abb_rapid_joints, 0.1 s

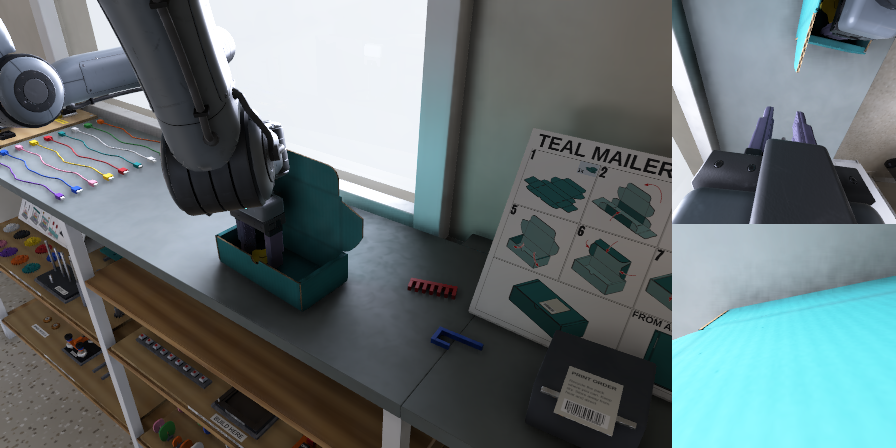R joints 14 -3 -42 62 -22 -73 67, 382 27 17, 0 0 -100, -7 -100 0, 64. L joints 10 -7 9 84 -69 -99 -33, 451 181 140, 0 0 -100, -100 6 0, 30. Torso joints 709. Base. Camera -153 -593 565, 66 54 -52, 63 -78 -2
T_ROB_R: MoveAbsJ [13.5,-3.4,-41.9,62.2,-22.3,-73.3,66.9], vmax, fine, tool0;
T_ROB_R: g_MoveTo 64.0;
T_ROB_L: MoveAbsJ [10.3,-7.0,9.4,84.4,-69.0,-99.3,-32.7], vmax, fine, tool0;
T_ROB_L: g_MoveTo 29.9;
Set_torso [708.9];
Set_base [0.0,0.0,0.0];

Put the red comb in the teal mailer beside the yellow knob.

T_ROB_R: MoveAbsJ [13.4,-3.3,-41.8,62.6,-22.3,-73.6,66.9], vmax, fine, tool0;
